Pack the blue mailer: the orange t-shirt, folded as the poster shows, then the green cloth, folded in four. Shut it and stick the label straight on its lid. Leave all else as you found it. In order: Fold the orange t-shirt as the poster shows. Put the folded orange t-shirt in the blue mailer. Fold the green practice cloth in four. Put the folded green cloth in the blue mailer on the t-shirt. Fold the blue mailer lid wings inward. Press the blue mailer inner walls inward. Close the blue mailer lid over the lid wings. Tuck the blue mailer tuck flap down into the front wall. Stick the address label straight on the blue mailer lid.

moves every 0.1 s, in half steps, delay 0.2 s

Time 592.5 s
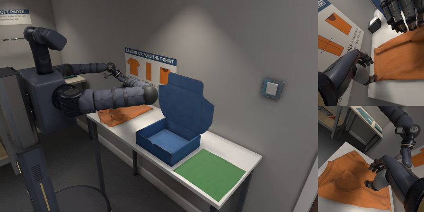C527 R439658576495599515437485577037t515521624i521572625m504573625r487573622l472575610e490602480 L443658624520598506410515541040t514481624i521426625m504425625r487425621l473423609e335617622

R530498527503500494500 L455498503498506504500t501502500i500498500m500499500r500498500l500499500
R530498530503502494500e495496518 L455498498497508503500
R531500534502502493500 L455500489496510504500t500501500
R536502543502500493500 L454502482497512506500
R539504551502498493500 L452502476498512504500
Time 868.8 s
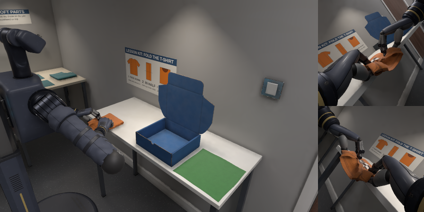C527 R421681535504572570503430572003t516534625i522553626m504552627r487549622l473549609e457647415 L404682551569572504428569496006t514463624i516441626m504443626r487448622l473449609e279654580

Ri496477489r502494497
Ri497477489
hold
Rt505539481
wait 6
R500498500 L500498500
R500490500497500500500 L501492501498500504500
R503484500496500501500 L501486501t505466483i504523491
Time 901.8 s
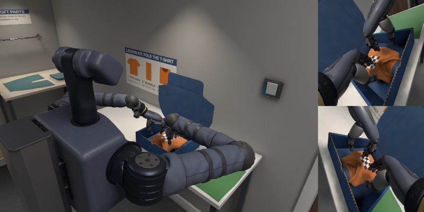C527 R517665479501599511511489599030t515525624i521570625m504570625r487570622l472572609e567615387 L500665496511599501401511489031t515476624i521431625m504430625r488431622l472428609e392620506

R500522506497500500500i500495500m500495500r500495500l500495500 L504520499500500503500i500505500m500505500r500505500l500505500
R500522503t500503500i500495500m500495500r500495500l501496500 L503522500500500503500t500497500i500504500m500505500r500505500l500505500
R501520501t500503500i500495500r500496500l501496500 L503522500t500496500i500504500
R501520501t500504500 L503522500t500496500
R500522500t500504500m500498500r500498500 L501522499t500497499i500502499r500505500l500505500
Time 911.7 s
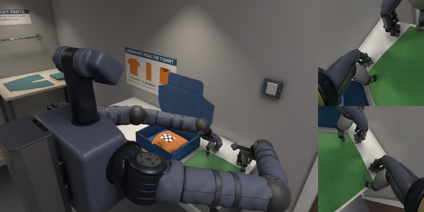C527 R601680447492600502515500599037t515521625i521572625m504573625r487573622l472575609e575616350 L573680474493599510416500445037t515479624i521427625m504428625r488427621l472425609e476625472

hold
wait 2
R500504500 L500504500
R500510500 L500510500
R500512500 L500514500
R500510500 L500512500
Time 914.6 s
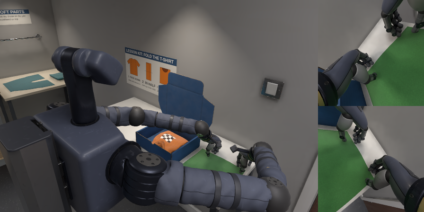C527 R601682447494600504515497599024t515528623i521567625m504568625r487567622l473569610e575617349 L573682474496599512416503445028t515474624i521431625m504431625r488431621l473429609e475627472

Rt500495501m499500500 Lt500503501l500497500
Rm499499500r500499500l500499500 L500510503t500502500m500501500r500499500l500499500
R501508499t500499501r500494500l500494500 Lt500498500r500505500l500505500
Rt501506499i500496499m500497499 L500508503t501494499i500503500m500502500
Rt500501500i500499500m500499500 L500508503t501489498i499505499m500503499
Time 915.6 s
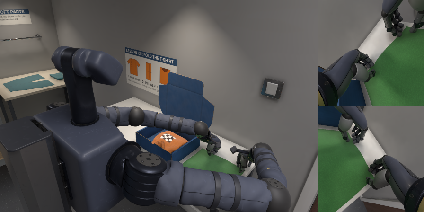C527 R602682447494600505515496599019t516532623i521566624m504566624r487564622l472565610e575617348 L573682474497599513416504445004t516458620i520440624m504437624r488438622l472436609e475627472

R500506500t502522490i499487496m501493498r500498500l500498500 Lt499513505i501494503m500497502r500501500l500502500
Rt501512495m501494499r500497500l500497500 L499508499t500506502i500496501m500499501r500501500
R501502501t501506498i500493498m500497500r500496500l500496500 L501502501500500500500t500507502i500497501m500501500r500499500l500499500
Ri500492498m500498500r500496500 L501502501t500508502r500498500
Rt501507498i500491498m500498500r500496500l501497500 Lt500509502
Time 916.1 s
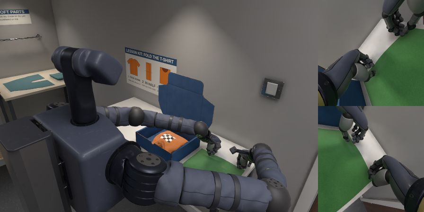C527 R601683447494600505515496599000t516550617i520558623m505557622r487561622l472563610e575618348 L573682474497599513416505446010t515463623i521439624m504436625r488439622l472438609e475627472

Rt501508497i500491497m500497500l501497500 Lt500508502
Ri500490497m500497500r500498500 Lt500508502
Rt499482506i500504502m500506503r500503500l500501500
R500502500t499481506i500506502m500509503r500506500l500506500 Lt500507501
Ri500507502m499510503
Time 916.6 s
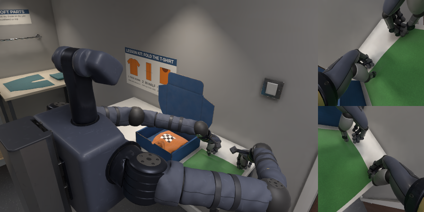C527 R602683447494600505515496599000t516550619i521558624m504555623r487557622l473558610e575618348 L573682475497599513416505446017t515468624i521437625m504437625r488437622l472435609e475627472

Ri500507501m499509502l500505500
Rt499493501i500501500 Lt501504501
Ri500498499 Lt501506501i500499500m500498500r500498500l500498500
R499500499t499493501m500502501 L500500497
R499492499t499491501i500501500m500503501r500503500l500502500 L500496497499500501500t501508501i500496500m500496500r500496500l500496500
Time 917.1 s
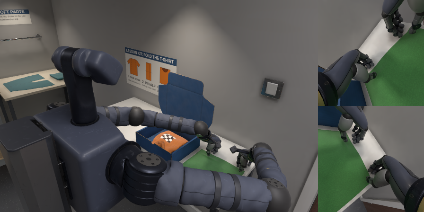C527 R601682447494600505516496599016t515534624i521564626m504565625r487563622l473565610e575617348 L573682475497599513416505446019t515471624i521437625m504437625r488437622l472435609e475627472

R499490499t500492501 L499494496i500497500
R497490497500502500500t500496500i500505500m500502499r500505500l500504500 L496492496499500501500i500496500m500497500r500496500l500496500
R493494495l500504500 L493494495499502501500t500500499i500497500m500497500r500496500l500496500
R493496495500502500500i500504500r500504500 L493498495t500498499i500497500
R493498495t500498500i500504500m500503500r500504500l500505500 L493500495499502499500t500501499i500496500m500495500r500496500l500495500
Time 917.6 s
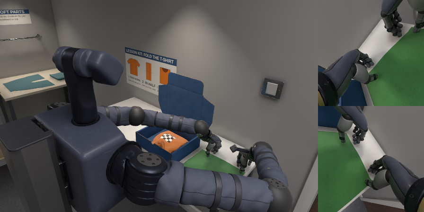C527 R601680446494600505516496599028t515524625i521566625m504568626r487567622l473568610e575616347 L572681474496599511416503446031t515478625i521433625m504432625r488432622l472430609e474627473

R492500497500502500500i500504500r500504500 L493500493499504499500m500497500l500497500
R493500495500504500500t500495500i500506500m500505500r500505500l500506500 L493500493t499505500i500495500m500495500r500495500l500495500
R493500495t501497500i500503500m500502500r500502500l500502500 L493500493500502500500t500503500r500497500
R493500495499502499500t501495500i500505500m500505500r500505500l500504500 L493500495497502500500t500504500i500495500m500495500r500495500l500495500
R494500497497502500500t500497500i500502500m501502500r500503500 L493500495497502500500i500497500m500497500r500497500l500497500
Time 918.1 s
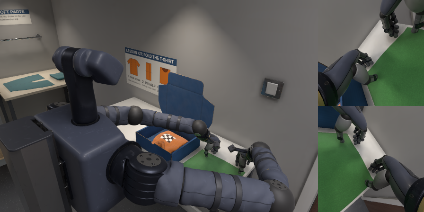C527 R599680445494600505519496598036t514521625i521573625m504573625r487573622l472575610e575616345 L571680472497599511415503448039t515480624i521427625m504427625r488426622l472424610e473627475

R494500497497502500500t500495500i500504500m501505500r500505500l500505500 L492500497497502500500t500504500i500496500m500496500r500496500l501496500
R493500495t500497500i500502500m500502500r500502500l500502499 L492500497497502500500
R494500497499502499500t500496500i500504500m500504500r500504500l500504499 L493500495497504500500t500504500i500497500m500497500r500497500l500497500
R494500497l500502500 L493500495i500497500m500498500r500497500
R494500497499502499500t500496500i500504500m500504500r500505500l500504500 L493502495497502500500t500503500i500497500m500497500r500497500l500497500
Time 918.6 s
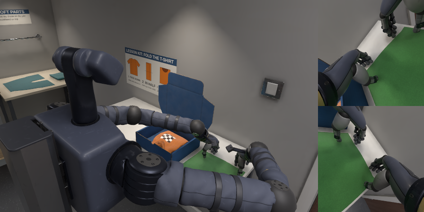C527 R597680444494600503520498598046t515516625i521577625m504578626r487578622l472580609e575615344 L569680471498600509414502450049t515485624i521421625m504421625r488421622l473418610e470628477

R494502497499504499500i500503500m500503500l500503500 L492502497497502500500
Lt500502500
Lr500499500
Rt500499500
hold
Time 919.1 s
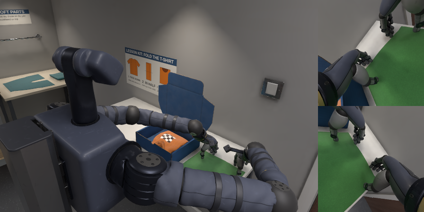C527 R596680443495600503522498597055t515512625i521582625m504582625r487583622l472585609e575614343 L567681470498600507413501451056t515489624i521418625m504418625r487417622l473415610e469629479

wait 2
R499502499 L500502500
R499510499 L500508500
R500516500 L499514499
R500516500 L500516500
R500516500 L500518500
L500516500
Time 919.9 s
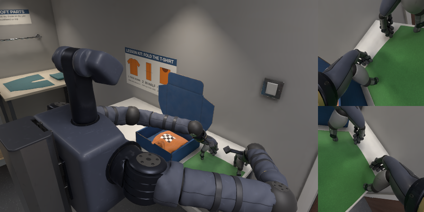C527 R596682443496600503523498597056t515511624i521582625m504582625r487583622l472585609e575615343 L567682469498600507413502451056t514489624i521418625m504418625r487417622l473415610e469630478

L500514503
R500514500t501501500 L500512503
Lt502501500
R501512499m500501500 L500510503
Rt501503500i500499500m500499500r501494500l500495500 Lt502497500i500501500r500506500l500506500
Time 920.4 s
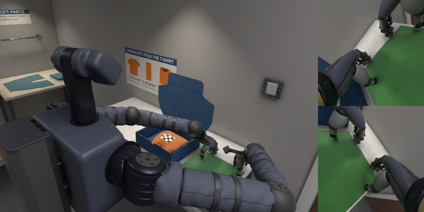C527 R596682443496600503522499597056t514511624i521582625m504582625r487583622l472585609e575615344 L567682469498600507413501451055t514488624i521418625m504418625r487417622l473415610e469630478

Rt501508500i500496500m500498500r501493500l500494500 Lt501491500i500505500m500502500
Rt501515499i500492500m500496500 Lt502485499i500508500m500504500
Rt502520498i500491499m500494499r500497500l500497500 Lt502484498i500508499r500502500l500502500
Rt502520497i500490499m500493499r500497500l500496500 Lt502481496i500510498m500507499r500503500l500503500
Rt501512498i500493499m500493499r500495500l500494500 Lt501490498i500508499r500506500l500505500
Rt500503500m500494500r500493500l500493500 Lt500497500i500505500m500505500r500506500l500506500
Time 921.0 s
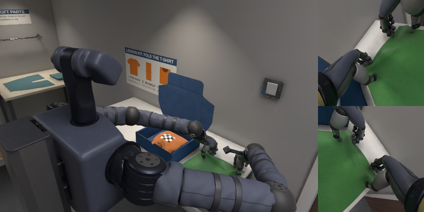C527 R596682443496600503522498597031t516528622i521572625m504577624r488576622l472577609e575615344 L567682469498600507413502451033t516472622i521426624m504423625r487424622l473422610e469630478

R500510497t499497501i500498500m500495500r500493500l500494500 L500510500t499515503i500495502m500499501r500499500l500498500
R500510497t499495502m500496501r500495500l500495500 Li500493502r500496500
R501500501500500500500r500497500 L500500500500500500500t499512502i501492502
Rt499497501i500499500r500498500l501498500 L501502501t499509501i501493501
Rt500499500i500498500m500497500r500497500l501498500 Lt500506501
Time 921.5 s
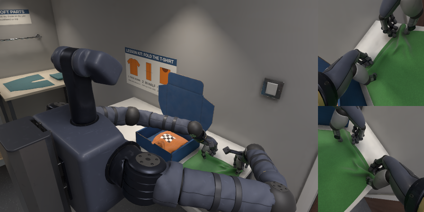C527 R596682444496600504522497597023t516531623i521568624m504570625r488567622l472569609e575616344 L567682469499600507413502451040t515479624i521425626m504425625r487425622l472422610e469630478

Rt500501500l500498500 Lt500504501
Rl500498500
Rt499499500r500499500l500498500 Li500502500
Rt499498501i500500501r500499500 Li500503499
Rt499497501
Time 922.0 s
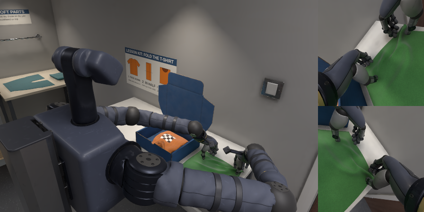C527 R596682444496600504522498597021t516531623i521566624m504567625r488564622l472566609e575615343 L568682469499600507413502451044t515482625i522421626m504425625r487424622l472422610e469630478

hold
Rm500499501r500498500l500499500
R501504499 Lt500503500
R501506499t499497501i500501500r499500500l500501500 L499508501499500501500
R500510497499500501500t499496501i500502500m500501500r500505500l500504500 L499510501496500501500
Rt499495501i500503500m500503500r500508500l500507500 L499510501494500503500
R500512497l500506500 L499510501494500503500
R501514499t499494501 L499512501496500501500
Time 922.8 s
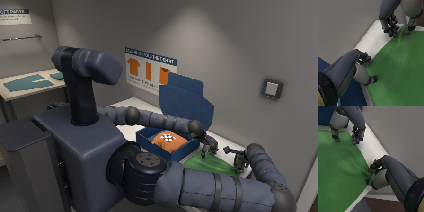C527 R596682444496600504522498597023t516529624i521567625m504567625r488565622l472567609e575616344 L567682470498600505413501451043t515482624i521424625m504425625r487424622l472422610e469630478

Rt499493501m500502500 Li499501501
Rt499492501 Lt500501500
Rt499493501i500499500m499500500r500499500l500499500 Lt500497500i500502501m500502500r500502500l500502500
R500514497t499495501m500501500r500497500l500497500 Lt501491499i500503500r500505500l500505500
Rt500502500i500498500m500499500r500495500l500495500 L500514503t501481496i500509498m500505499r500505500l500505500
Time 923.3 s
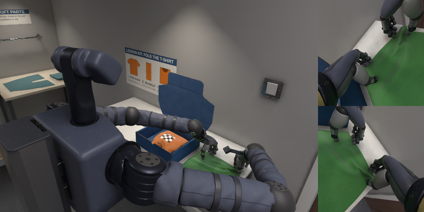C527 R596682444495600503522498597026t515528623i521569625m504569625r488570622l472571609e575616344 L567682469498600503413500451045t515484625i521424626m504425625r487424622l472422610e469630478

Rt501507499i500496499m500498500 Lt502476494i500513497m500506498r500505500l500505500
Rt501512497i500493498m500496499r500497500 L499514501t499502501i500503500m500501500r500499500l500500499
Rt502517495i500491497m500495498l500498500 Lt499507502m500499501r500503500l500504500
R501514499t501515495i500491498m500495499r500498500 L499512501t499511503i500497502m500500501r500501500l500500499
Rt501511496m500496499l500498500 Lt500500501i500497501m500499500r500504500l500503500
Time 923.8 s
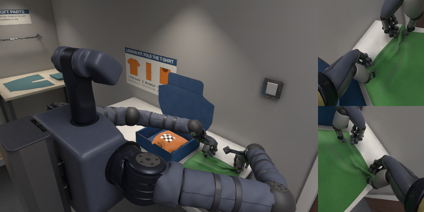C527 R596683444496600504522497597010t516539621i521562624m504566624r488564622l472566609e575616344 L568682469498600503413500451024t515471623i521433624m504430624r487429622l472428609e469630478

Rt500505499m500497501r500498500l500498500 Lt501493499i500501500m500501500l500502500
Rt500500501r500497500l500497500 Lt501489498i500503500m500502500r500503500l500503500
Rt500498502i499497500 Lt501489497i500504500m500503500
R502514496t500497502i499498500m500499501r500497500l500497500 Lt501488496i500506499m500504499r500502500l500502500
R502514496t500498501 L496514501t501490497i500507499m500504499r500502500l500502500
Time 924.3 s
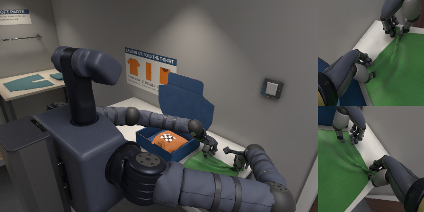C527 R596683444496600504522497597000t516545620i521559623m504562623r488561622l472563609e575616344 L568682470498600503413500451016t516463622i521434624m504432624r488434622l472432609e469630478

Rm500499501r500498500l500498500 Lt501489496i500508498m500505499r500502500l500502500
R502514496496500501500i500498500r500498500 Lt501490496i499508498m500505499r500503500l500502500
Rt500505498i500496499m500498500 Lt501490496i499508498m500505499r500503500l500503500
Rt501508497i500494499m500497500l500499500 L497514503t501489495i499509497m500504499r500503500
Rt501514494i500491497m500496499 Lt502488495i500511497m500504500l500503500
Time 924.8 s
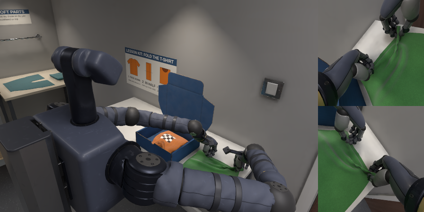C527 R596683444496600504522497597000t516544621i521558624m504560624r488558622l472560609e575616344 L568683469498600502413500452000t517451618i521440623m504439623r488437622l472435609e469630478

R502512496t502516493i499489497m500495499r500499500 Lt502490495i500511497m500504499r500503500l500503500
Rt502519491i499487495m500495498l501499500 Lt502490495m500504499
R502514496t503519490i499486495m501494498r500498500l501498500 Lt502489494i499512496m500504499r500503500l501503500
Rt503521489i499485494m501494498r500498500 L499514501t503488494i499513495
Ri499484494l500498500 Lt503488494i499514495m500503499r500502500l500502500
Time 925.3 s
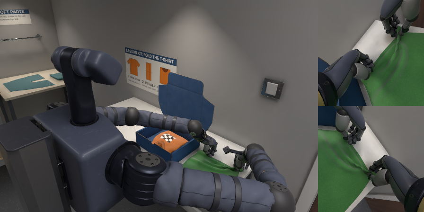C527 R596682444495600504522497597000t516546620i521558624m504557623r488556622l473558609e575616344 L567682469498600502413500451000t516447617i522442623m504444622r488442622l472440609e469630478

Rt503521489m500494498 Lt503487494m500503499r500502500l500502500
R503512497t503522488i499483493m500493497r500499500l500498500 Li498514495m501504499
Rr500498500 Lt503487493i498515495r500502500l500502500
Ri498482493 L499514501m501505499
L499514501t503486492
Ri499482493 L499514501t503485492i498516494m500505498r500501500l500501500
Rt504523488 Lm500505498r500501500l500501500
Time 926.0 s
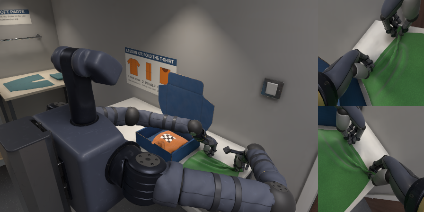C527 R596682444495600504522498597000t516547621i520558625m504556624r488553622l473556609e575616344 L567682470498600503413500451000t516446618i522443624m505445623r488445622l472443609e469630478

Lr500502500
Rl500499500 Lt504484491i498516493m500506498l500502500
Rm500493497r500499500
Ri498481492 L499514501i498517493
L497506503501500504500t503490495i499513495m501503498r500499500l500499500
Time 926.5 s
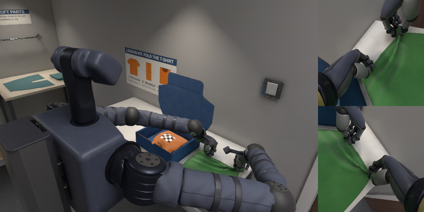C527 R596682444495600504522498597000t517547621i522558625m504556623r488553622l473555609e575616344 L568682469498600502413500451000t515446618i521443625m504446624r488447622l472445609e469630478

Rt502523487 L498498504t501506502i500505498m500498500r500495500l500495500e503486503
Rm501494498l500499500 L500494503503500503500t500518505i501498500m500494501r500493500l500493500e504482504
L500490503t500519506m500495502r500494500l500494500
Rt501524487 L500490500501500501500t500519505i500495501m500493502r500494500l500493500
Ri495482493 Lt500509502m500496501l500496500
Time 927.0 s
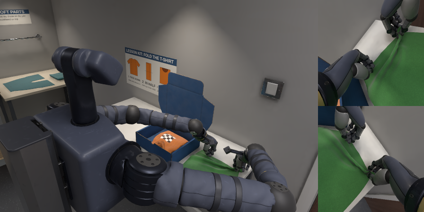C527 R597682444495600504523498597000t519547621i525557625m504554624r488552622l472554609e575616344 L567681470497600504412499452003t515460622i521442625m504441625r488441622l472439609e469628479

Rr500499500 L500498500503500500500t500507500i500494500m500495500r500495500l500495500
Rm500494497 L499498501t500503500i500498500m500498500r500498500l501498500
R499514499t501525486m500494497l500499500 Lt500505500i500495500m500495500r500495500l501495500
Ri495481492 L499500501t500503500i500497500m500497500r500497500l500497500
Rm501494497r500499500 L499500499501500499500t500505500i500495500m500495500r500495500l500495500
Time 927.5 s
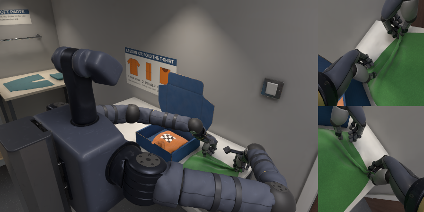C527 R597682444495600504522498597000t518547622i524556625m504554624r488551622l472553609e575616344 L567679470496600506413499451021t515471624i521436625m504435626r488435622l473433609e469627479

L500500500t500503500i500498500m500498500r500498500l500498500
L499502501t500505500i500495500m500495500r500495500l500495500
L499502501501500501500t500503500i500497500m500497500r500497500l500497500
Lt500505500i500495500m500495500r500495500l500495500
L501502499m500497500r500498500
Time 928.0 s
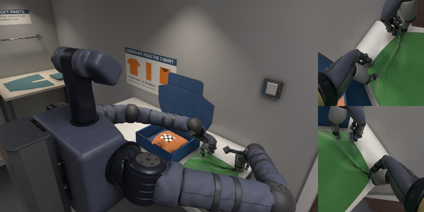C527 R596682444495600504522497597000t515547621i516558626m504553623r488550622l472553609e575616344 L566679470497600507413500451033t514477624i521429625m504429626r487428622l472426609e469627480

L500504500501500499500t501505500i500495500m500495500r500495500l500495500
L499506501t501503500i500498500m500498500r500497500l500498500
Ri503479491 L499506501501500501500t500505500i500495500m500495500r500495500l500495500
L500506500t500503500i500498500m500498500r500498500l500498500
L500506500t500505500i500495500m500495500r500495500l500495500
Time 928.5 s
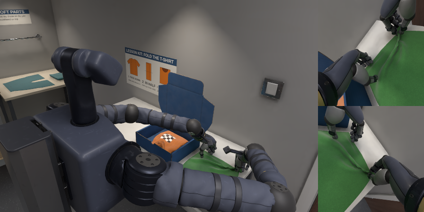C527 R596682444495600504522497597000t516547621i517558626m504553624r488550622l472553609e575616344 L565680470497600508413501451044t515483624i521424625m504424626r487423622l472421609e468628480

L500506500501500499500
hold
L501504501
hold
hold
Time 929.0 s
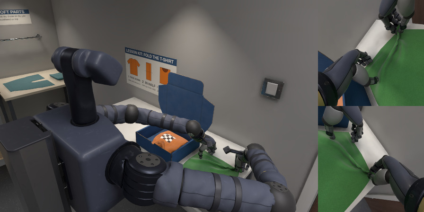C527 R596682444495600504522497597000t516547621i517558626m504553624r488550622l472553609e575616344 L565681470497600509413502452054t515487624i521419625m504419626r487418622l472416609e468628480

hold
hold
L503502500
L503504500
hold
L503502500
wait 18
L504500502
L507496502501500501500t500502500i500498500m500498500r500498500l500498500
L510496502
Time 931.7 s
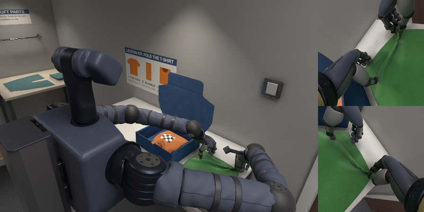C527 R596682444495600504522497597000t516547621i517558626m504553624r488550622l472553609e575616344 L565681469497600509413502452054t515487624i521419625m504419626r487418622l472416609e468628480

L513498502501498501500t500503500i500497500m500497500r500497500l500497500
L513500505
L511502506t500503500i500498500m500498500r500498500l500498500
L510504505t500502500
L508504503
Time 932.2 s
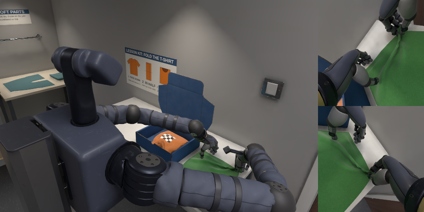C527 R596682444495600504522497597000t516547621i517558626m504553624r488550622l472553609e575616344 L567680470496599510413502451059t515490624i521416625m504416626r487415622l472413609e471627478

L506504503
hold
hold
hold
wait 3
L501504501
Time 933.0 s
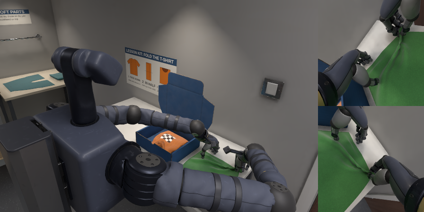C527 R596682444495600504522497597000t516547621i517558626m504553624r488550622l472553609e575616344 L568681471496599510413502451062t515492624i521415625m504415626r487414622l472412609e471627477

L501508501
L501512501
L503516500
L501516499
L500516500
hold
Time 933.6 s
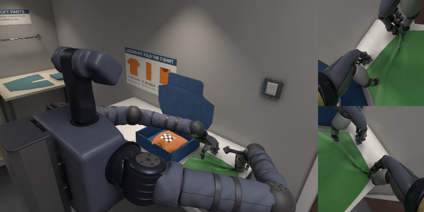C527 R596682444496600504522497597000t516547621i517558626m504553624r488550622l472553609e575616344 L569682471496599510413502451062t514492624i521415625m504415626r487414622l472412609e471628476

L501514501t502500501
L501512501
hold
Lt502499500r500504500l500504500
Lt501492500i500504500m500502500r500506500l500507500
L500512500t502483499i500509500m500505499
Lt502477497i499512499m500506499
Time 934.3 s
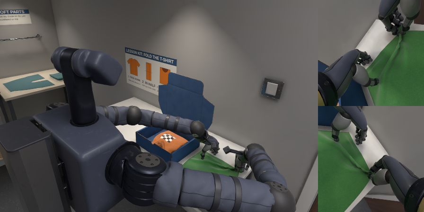C527 R596682444496600504522497597000t516547621i517558626m504553624r488550622l472553609e575616344 L569682471496599510413501451062t514492624i521415625m504415626r487418622l472416609e471628476

Lt503473496i499514499m500508499r500503500l500502500
Lt502483497i500510499m500508500r500507500l500506500
Lt500496499i500507499r500507500l500507500
Lt499506502i500502500m500501500r500503500l500503500
Lt499514503i500496501m500497501r500497500l500497500
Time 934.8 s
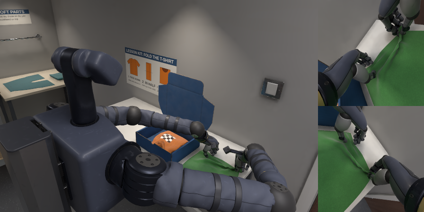C527 R596682444495600504522497597000t516547621i517558626m504553624r488550622l472553609e575616344 L569682471497599510413503451023t516465621i521428625m504426625r487426622l472424609e471628476

Lt499517503i501493501m500495501r500494500l501494500
Lt500516502i501492501
Lt500516502i501493501
Lt500515501i500495500l500499500
Lt501514501
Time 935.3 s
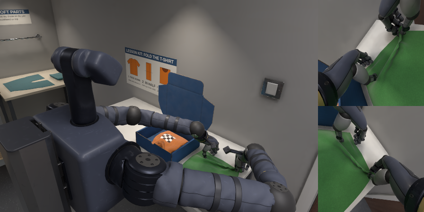C527 R596682444496600504522497597000t516547621i517558626m504553624r488550622l472553609e575616344 L569682471497599510413502451042t515479624i521422626m504422626r487421622l473419609e471628476

Lt501512500i500500499
Lt501510500i500502500
Lt501502500i500504500m500502499r500502500l500502500
Lt501495500i500502500r500506500l500505500
Lt501485499i500505500m500504499
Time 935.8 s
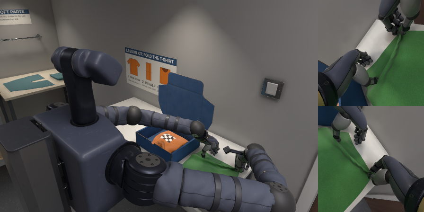C527 R596682444495600504522497597000t516547621i517558626m504553624r488550622l472553609e575616344 L569682471496599510413502451051t514487624i521421625m504422626r487421622l473419609e471628476

Lt502475496i500510499m500505499
Lt503467492i499515497m500508498l500502500
Lt503474492i499515497m500509498r500504500l500505500
Lt501493499i500509499m500507500r500507500l500507500
L500510500t499508504i500500501r500508500l500508500
